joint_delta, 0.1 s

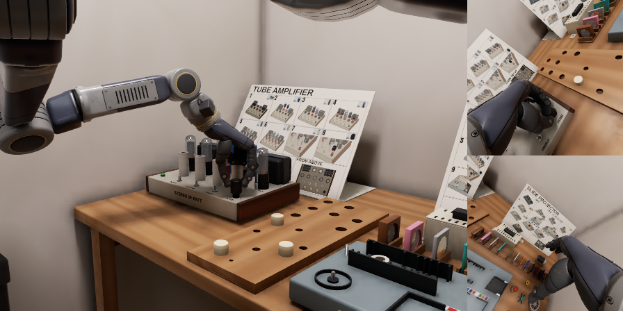R joints 65 79 -52 105 67 -98 27, 481 -313 332, 0 0 -100, 100 0 0, 96, tips 15 -12 123, 21 106 124, 4 106 125, -13 107 122, -28 104 102. L joints 70 52 -81 93 60 -62 -12, 515 264 86, 0 0 -100, -88 47 -1, 21, tips 15 -27 125, 24 -63 126, 7 -63 126, -10 -40 66, -21 -39 60. Torso joints 619. Base. Camera -147 -355 342, 71 67 -22, 69 -73 0

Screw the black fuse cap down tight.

L463540522411674465237485t500501500i500502500m500506500r500499499l500500500 B500500500
